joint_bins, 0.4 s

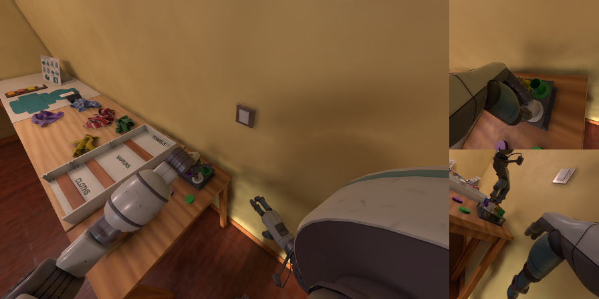R joints -46 -3 14 138 23 -8 -13, 277 -308 71, 57 -10 -82, 81 -14 57, 119, tips 21 -14 152, 30 130 154, 6 130 154. L joints 58 17 -68 105 22 -79 47, 611 -162 117, 0 -1 -100, -90 43 0, 17, tips 21 -38 155, 34 -76 155, 10 -75 155. Torso joints 540. Camera 134 -42 741, 61 -37 -70, -52 -85 0

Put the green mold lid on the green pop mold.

128 128 128 128 128 128 128 255 128 128 128 128 128 128 128 128 128 123 133 132 147 118 103 151 90 129 128 126 127 124 126 128 120 126 129
